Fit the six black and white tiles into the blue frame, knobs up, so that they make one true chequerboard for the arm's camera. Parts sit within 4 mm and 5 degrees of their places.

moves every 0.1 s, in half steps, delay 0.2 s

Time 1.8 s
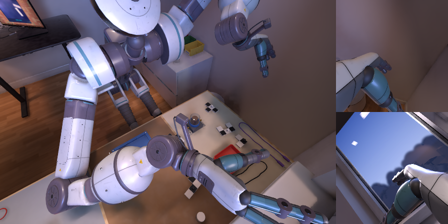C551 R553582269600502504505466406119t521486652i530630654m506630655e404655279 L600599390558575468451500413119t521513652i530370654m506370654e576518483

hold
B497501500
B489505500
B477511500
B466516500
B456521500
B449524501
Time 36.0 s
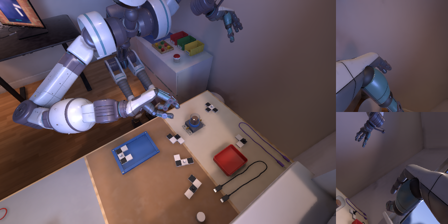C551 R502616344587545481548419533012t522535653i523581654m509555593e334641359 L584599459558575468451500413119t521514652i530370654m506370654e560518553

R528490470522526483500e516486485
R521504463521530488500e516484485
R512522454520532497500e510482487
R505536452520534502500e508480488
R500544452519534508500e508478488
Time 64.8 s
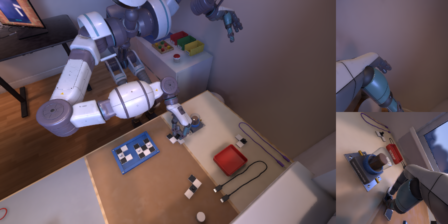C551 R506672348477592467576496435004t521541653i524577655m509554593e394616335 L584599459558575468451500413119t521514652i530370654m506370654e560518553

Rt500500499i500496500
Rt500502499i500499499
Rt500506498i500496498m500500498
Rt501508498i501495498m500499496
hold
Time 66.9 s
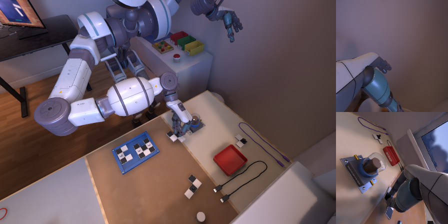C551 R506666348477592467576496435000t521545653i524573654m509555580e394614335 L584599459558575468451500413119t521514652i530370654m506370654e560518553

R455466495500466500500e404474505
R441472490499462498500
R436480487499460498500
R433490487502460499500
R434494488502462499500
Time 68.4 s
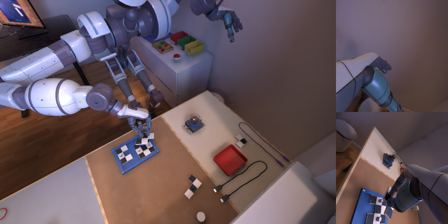C551 R463656341517591461595494530000t521545653i524573654m509555580e316601363 L584599459558575468451500413119t521514652i530370654m506370654e560518553

R435514483502462499500
R439520485503462500500
R454528488503464500500
R470538491502468499500
R485540494500480500500
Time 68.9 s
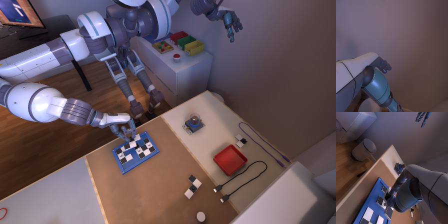C551 R448659337530590469581494558000t521545653i524573654m509555580e307600372 L584599459558575468451500413119t521514652i530370654m506370654e560518553

R493534498
R500520500
hold
hold
hold
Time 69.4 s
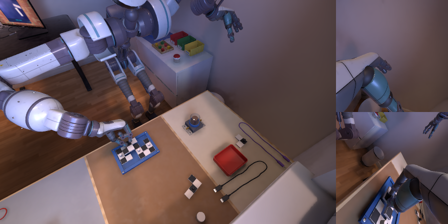C551 R444667336534590474571493570000t521545653i524573654m509555580e308601371 L584599459558575468451500413119t521514652i530370654m506370654e560518553

R500504500
R500508500
R500510500
R500510500
R500508500
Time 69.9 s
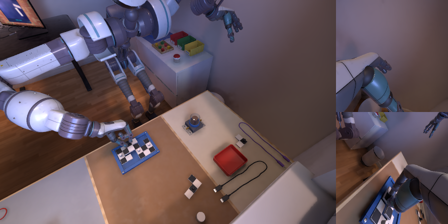C551 R444669336534590474572493569000t521545653i524573654m509555580e308601371 L584599459558575468451500413119t521514652i530370654m506370654e560518553

R500508500
R499508498
R499508498
R500508500
R500508500502502499500
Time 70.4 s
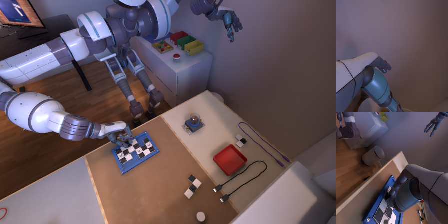C551 R444671336534590474572493570000t521545653i524573654m509555580e308602371 L584599459558575468451500413119t521514652i530370654m506370654e560518553

hold
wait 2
R500502500t502504499i501496499
R500500500t500501500i500499500
R500498500t500499500i500501500
hold
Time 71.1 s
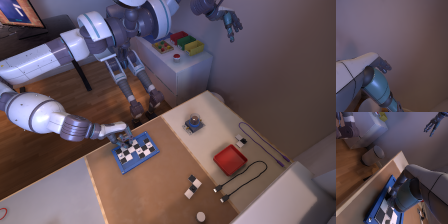C551 R444671336534590474572493569000t521545653i524573655m509555580e308602371 L584599459558575468451500413119t521514652i530370654m506370654e560518553

R500496500t500499500i500501500
R500494500t500499500
R500494500t500497500i499503500
R500490500t500493500i499506500m500500502
R500478500t501493500i499505500m500501505
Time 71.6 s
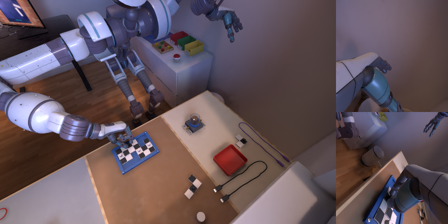C551 R444670336534590474572492569001t520543653i524575655m509555580e308601371 L584599459558575468451500413119t521514652i530370654m506370654e560518553

R502466499m500501506
R515450490498504501500m500499509
R534440478498510501500t500499500m500498506
R558448464500512500500m499499505e542498456
R577464452500512500500e564498442
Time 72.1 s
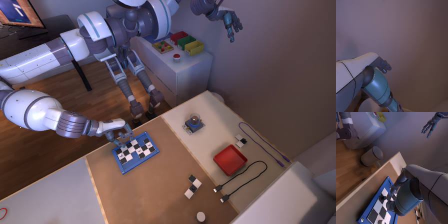C551 R446661335533590473574493567011t521536653i523581655m509555589e309601370 L584599459558575468451500413119t521514652i530370654m506370654e560518553

R587476446498512501500m500500502e573498437
R589486447498514501500e575500440
R590490446497514500500m500500501e576500445
R589492445497514500500e579500448
R589496445497514500500e579500452
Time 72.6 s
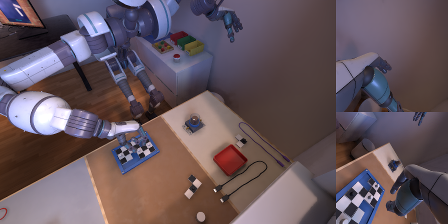C551 R467654322529591469581494558011t521536653i523581655m509554593e328600354 L584599459558575468451500413119t521514652i530370654m506370654e560518553

R590500443497514500500e586500454
R590502443497512500500e589498457
R590504443497514500500e585498463
R589506445497514500500e586500467
R590508446497514500500e587500471
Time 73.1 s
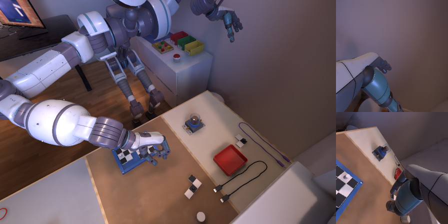C551 R488653308525591466587495549011t521536653i523581655m508554593e347600344 L584599459558575468451500413119t521514652i530370654m506370654e560518553

R587516446497514500500e590502475
R586524447497512500500e592504478
R574532454497512500500
R558540464497510500500
R534544478496508498500
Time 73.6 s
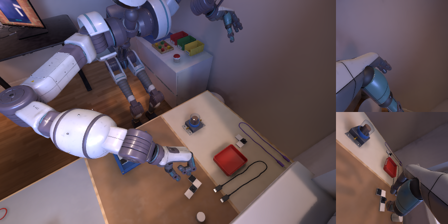C551 R511656293520591463592496539011t521536653i523581655m508554593e371600336 L584599459558575468451500413119t521514652i530370654m506370654e560518553

R517538489496506498500
R502526496
hold
hold
hold
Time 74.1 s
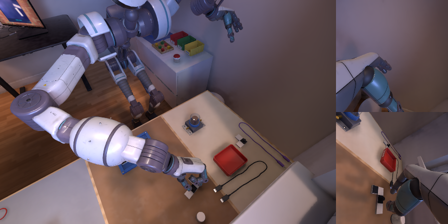C551 R520665287518590460594496533011t521536653i523581655m508554593e381604335 L584599459558575468451500413119t521514652i530370654m506370654e560518553

R500520500
R501536502e503510500
R501538502e507508499
R500524500t500501500i500498500
R498518501t500504500i500495500
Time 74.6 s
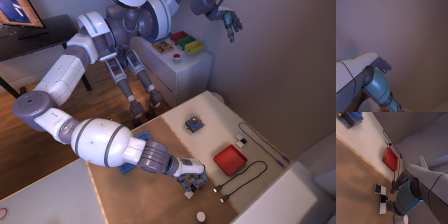C551 R520669288518590460594496533011t521536653i523581655m508554593e381605335 L584599459558575468451500413119t521514652i530370654m506370654e560518553

R500512500
Rt500504500i501495500
Rt501503500i501495500
Rt501503500i501495500
Rt501503500i501494500
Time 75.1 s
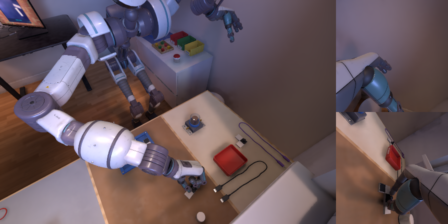C551 R520673288518590460594496533004t521540653i524575655m508554593e382606335 L584599459558575468451500413119t521514652i530370654m506370654e560518553

Rt500499500i500494500
Ri501493500
Rt500503500i500496499
Rt501508498i501495497m500500497
Rt501509498i501495497m500499496
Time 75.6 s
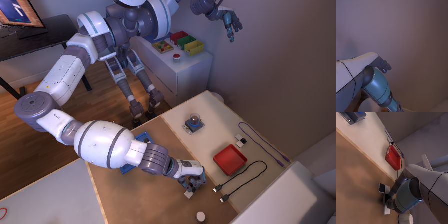C551 R520673288518590460594496533001t521540653i524570656m508554593e382606335 L584599460558575468451500413119t521514652i530370654m506370654e560518553

Rt502512498i502492497m500500496
R500500500t501510498i501491498m500500496
R500494500m500500496
R500486500t501508498i501491497m500500496
R500476500t501506499i501494498m500500496
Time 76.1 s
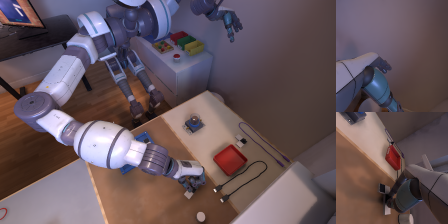C551 R520672288518590460594496533000t521542654i525570656m508554588e382606335 L584599459558575468451500413119t521514652i530370654m506370654e560518553

R500474500m500501498
R500478500
R500488500m500500501
hold
hold
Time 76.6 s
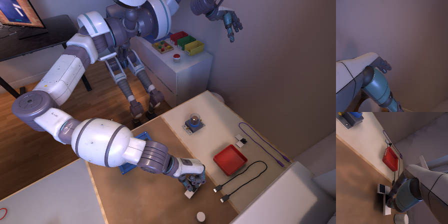C551 R520667288518590460594496533000t521542654i524570656m508555583e381604335 L584599459558575468451500413119t521514652i530370654m506370654e560518553

R498484501500502500500
R492466503
R473454511502504499500e471472502
R451454519503506500500
R428464529500508500500
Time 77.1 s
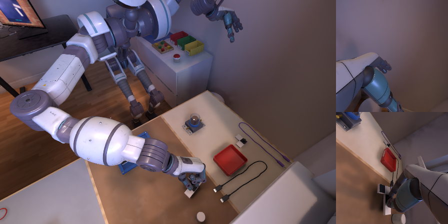C551 R519664288518590459595496532000t521542654i524570656m508554584e380603335 L584599459558575468451500413119t521514652i530370654m506370654e560518553

R413476536500508500500t502507498m500500501
R406488539502508499500i501493498e405490525
R406490539503506500500t502508498i501492498m500500499e404490530
R406496539503506500500i501491498e405496535
R406498539501508502500t502509498i502490497m500501497e406500539
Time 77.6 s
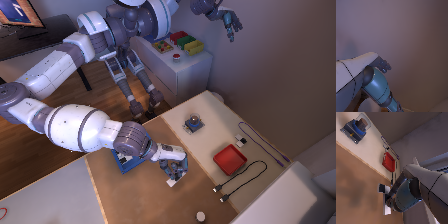C551 R500655296515590458597495525000t521542654i524570656m508554585e360598339 L584599459558575468451500413119t521514652i530370654m506370654e560518553

R404504540501508502500m500501497e407504543
R406502539503508500500e412502547
R405506538503508500500m500500498
R406508536503508500500
R409518537503508500500
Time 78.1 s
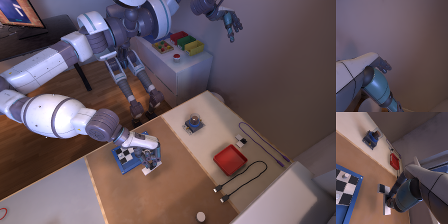C551 R475655306513590458598495519000t521542654i525569656m508555581e335598350 L584599459558575468451500413119t521514652i530370654m506370654e560518553

R418526535500506500500
R440538525500506500500
R466546515
R485544507501502502500t502508498i501492498
R496532501t502506498i500495498m500500502
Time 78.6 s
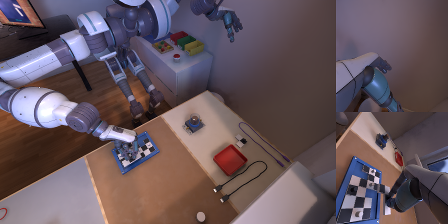C551 R452662316510590457599494511000t521542654i525569656m508555580e314600366 L584599460558575468451500413119t521514652i530370654m506370654e560518553

R500516500i500494498m500500503
R500506500m500499504
hold
hold
R499502498503494500500
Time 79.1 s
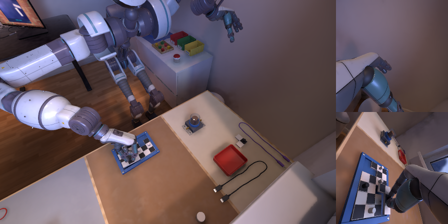C551 R451667316509590457599495511000t522542653i524570656m508555583e314601366 L584599459558575468451500413119t521514652i530370654m506370654e560518553

R499502498503490500500
R499502498503490500500
R499502498501492502500
R499504498
R500508500
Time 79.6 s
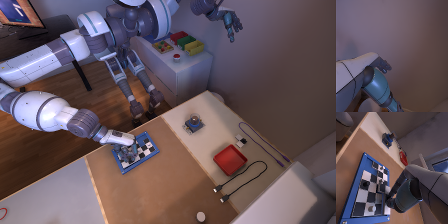C551 R451668316512591460598495517000t522542653i524570656m508554584e314601365 L584599459558575468451500413119t521514652i530370654m506370654e560518553

R500508500
R500508500
R500508500
R500510500
R500508500
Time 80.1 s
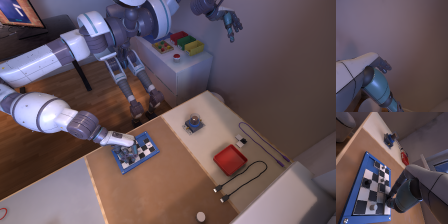C551 R451670316512591460598495518000t522542653i524570656m508554584e314601365 L584599459558575468451500413119t521514652i530370654m506370654e560518553

R500508500
hold
hold
hold
R500500500t501505499i501495499m500500501
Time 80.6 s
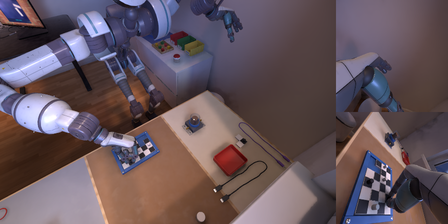C551 R451671316512591460598495518000t522542653i524570656m508554584e314601365 L584599459558575468451500413119t521514652i530370654m506370654e560518553

Rt500502500i500498500
R500498500t500499500i500501500m500500499
Rm500500499
R500496500t500499500
R500494500i500501500
R500494500t500497500i499503500
R500490500t501494499i499509499m500500503
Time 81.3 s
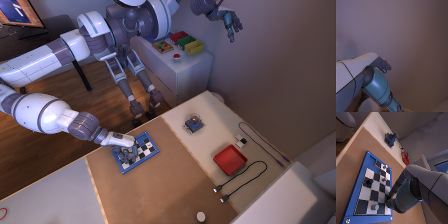C551 R451670316512591460598495518002t521540654i524572656m508554584e314601365 L584599459558575468451500413119t521514652i530370654m506370654e560518553

R500478500500502500500t500492500i499510499m500500506
R504464499500504500500t500495500i499507499m500500506
R524448504500512500500t500499500i500502500m500499504
R547442508500520500500t500502500m500500503
R576452516500526500500e560486450
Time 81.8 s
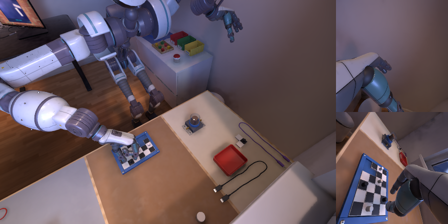C551 R452663316510591460599495514014t521533653i523581655m509554590e315600365 L584599459558575468451500413119t521514652i530370654m506370654e560518553

R596466518498528501500e584486436
R606476518498530501500e602488429
R609484521498530501500m500500501e610492430
R609488521497530500500e624494434
R609490521497530500500e629496441
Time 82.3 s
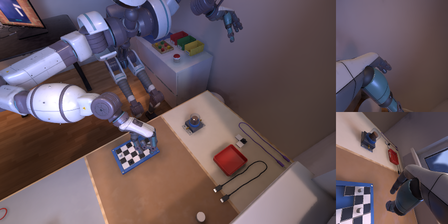C551 R474655320500591459599496491012t521535654i523581655m509554592e331598352 L584599459558575468451500413119t521514652i530370654m506370654e560518553

R609494521497528500500e638496449
R609496521498528501500e642496456
R610498522498530501500e651496464
R609500521498530501500e654498475
R609500521496528501500e655498486
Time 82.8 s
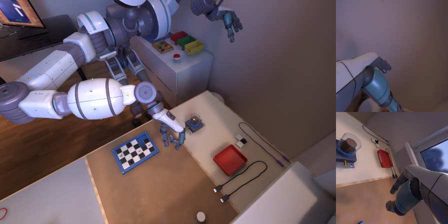C551 R504652326488591460592496462012t521535654i523581655m509554593e374596336 L584599459558575468451500413119t521514652i530370654m506370654e560518553

R609500521496528501500e653498496
R609502521498530501500e653500506
R610504520498530501500e646502514
R610504520498528501500e648502525
R609506521498528501500e641504533
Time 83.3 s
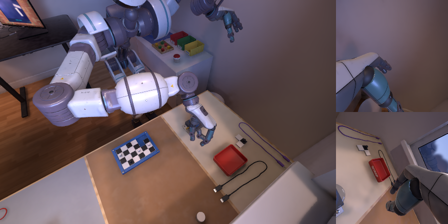C551 R533652331476590464579496438012t521535654i523581655m509554593e413596335 L584599459558575468451500413119t521514652i530370654m506370654e560518553

R607504519497528500500e639504543
R607508519497528500500e635508551
R607510519498528501500e637508563
R607514519498528501500e637512573
R607518519497528500500e636514584
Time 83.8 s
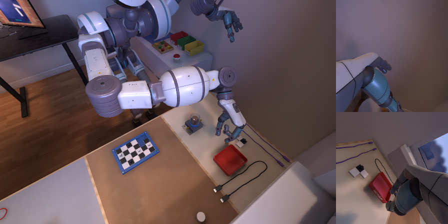C551 R558653335468590471562496421012t521535654i523581655m509554593e443597344 L584599459558575468451500413119t521514652i530370654m506370654e560518553

R605524519497528500500e625518592
R592530516497524500500
R571538512497522500500
R545542508497516500500
R522540503499512498500
